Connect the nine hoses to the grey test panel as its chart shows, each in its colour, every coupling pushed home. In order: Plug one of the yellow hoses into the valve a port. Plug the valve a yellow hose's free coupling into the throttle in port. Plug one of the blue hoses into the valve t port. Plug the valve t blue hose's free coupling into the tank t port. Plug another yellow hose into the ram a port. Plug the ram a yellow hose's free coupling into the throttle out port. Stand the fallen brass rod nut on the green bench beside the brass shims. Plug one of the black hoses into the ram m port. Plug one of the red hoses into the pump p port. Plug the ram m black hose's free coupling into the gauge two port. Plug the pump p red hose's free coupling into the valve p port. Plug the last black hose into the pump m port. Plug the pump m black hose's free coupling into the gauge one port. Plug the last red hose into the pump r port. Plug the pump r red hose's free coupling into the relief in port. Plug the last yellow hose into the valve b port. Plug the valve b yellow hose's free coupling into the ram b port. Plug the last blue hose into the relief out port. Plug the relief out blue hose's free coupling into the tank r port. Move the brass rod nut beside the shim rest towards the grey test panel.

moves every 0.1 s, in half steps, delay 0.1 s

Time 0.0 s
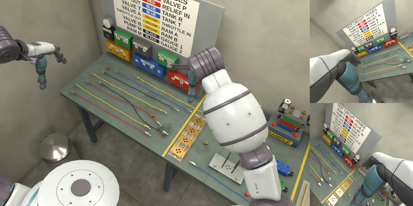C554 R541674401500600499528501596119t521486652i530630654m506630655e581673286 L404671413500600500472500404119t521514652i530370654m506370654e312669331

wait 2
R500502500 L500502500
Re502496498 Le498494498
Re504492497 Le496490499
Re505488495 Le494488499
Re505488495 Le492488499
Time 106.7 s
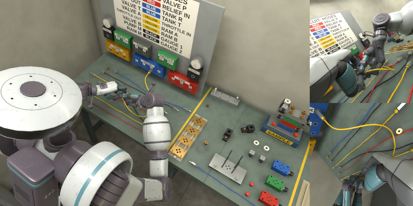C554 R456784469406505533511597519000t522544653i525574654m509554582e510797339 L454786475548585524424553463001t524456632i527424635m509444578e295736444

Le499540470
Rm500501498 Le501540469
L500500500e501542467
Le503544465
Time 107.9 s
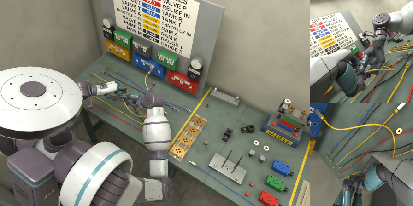C554 R456784469406505533511597519000t522544653i525574654m509556578e510797339 L455786475548585523424553463001t524456632i527424635m509444578e299765421

L500500500e530556447
Le534558446
Le540558445
Le545558442
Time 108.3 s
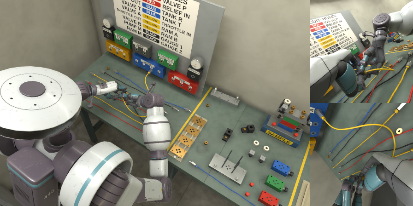C554 R456784469406505533511597519000t522544653i525574654m509556578e510797339 L455785475548585523424553463001t524455632i527424635m509444578e306777410

R502500500 Le551558439
L498500500500498500500e557558438
Le563556437
Le571554438
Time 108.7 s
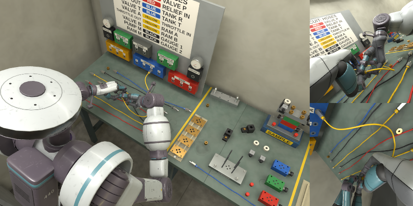C554 R456784469406505533511597519001t522544653i525574654m509556578e510797339 L455786475548585523424553463001t525455632i527424635m509444578e316789397

Le577550439
Le584546440
L500498502e590542441
Le589536447
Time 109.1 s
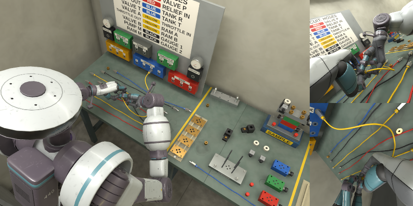C554 R456784469406505533511597519001t522544653i525574654m509556578e510797339 L455786475548585523424553462001t525455632i527424635m509444578e333800384

Le558520468
hold
hold
hold
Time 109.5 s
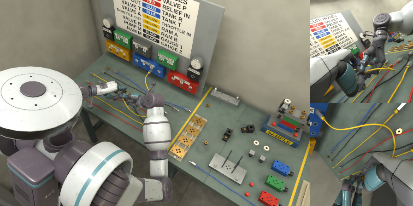C554 R456784469406505533511597519000t522544653i525574654m509556578e510797339 L455786475548585523424553462001t525455632i527424635m509444578e345805377

L498498500
Lt501493497i501507497
Rt505522492 Lt500498499i500502499
L498498502500502500500t500501500i500499500
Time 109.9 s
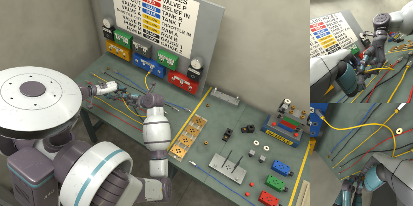C554 R456784469406505533511597519001t522544653i525574654m509556578e510797339 L455786475548585523424553462001t525455632i527424635m509444578e345805377

hold
L500500500500500500500t500501500
Lt500501500i500499500
Lt500503500i500497500
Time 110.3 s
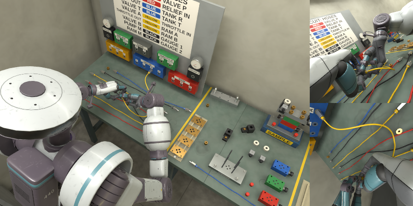C554 R456784469406505533512597519000t523544653i525574654m509556578e510797339 L454786475548585523424553463003t525457632i527422635m509444578e344804377

L500500500t500509501i499493500m500501504
L497498505t500511502i499491500m500502509
L487490518t500509501i499495500m500502509
R500498500 L475478534i499499500m500500509e491496534
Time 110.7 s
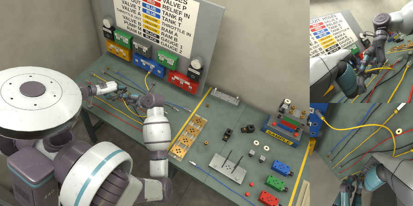C554 R456784469406505533511597519000t523544653i525574654m509556578e510797339 L454785475548585523424553463014t525464633i526416635m509445583e344804378

L463460546
L454444552500498502500m500500504
L447440551499492504500
R500500500500502500500 L448454541495484505500e497492535
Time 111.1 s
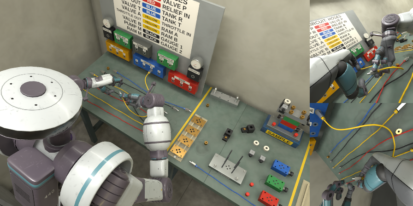C554 R456784469406505533512597519000t523544653i525574654m509556578e510797339 L447777485547585524424553462018t525469633i525414635m509446592e341802388

R509494503498508498500 L461486524493474507500
R520484509497516494500 L475520508492466511500
R533476517496524490500 L484536499492464511500
R540472522494530489500 L486540498492462511500
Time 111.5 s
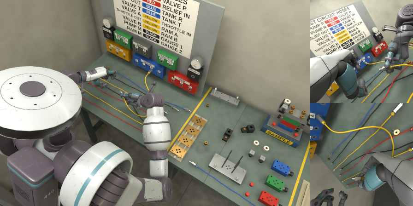C554 R458783471408507538514597517000t523544653i525574654m509556578e510797339 L437774491538588527429547447018t525469633i525415635m509446592e343803390

R543468526492534487500 L484540501492464511500
R543468526492536485500 L486538500492466511500e535512466
R541466528492536485500 L490530500493472509500e513504482
R541466528492536487500 L492520499495480507500e503500491
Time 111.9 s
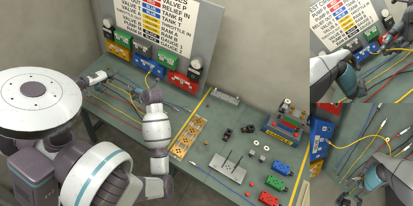C554 R467778476418516556525596509000t523544653i525574654m509556578e512795343 L434781491526592529441539430018t525469633i525415635m509446592e351806381

R541466528494536487500 L496510499e499500496
R541468528494536485500 Le500500498
R541470528492536485500 L500502498500500502500
R541466528492536487500 L500500500
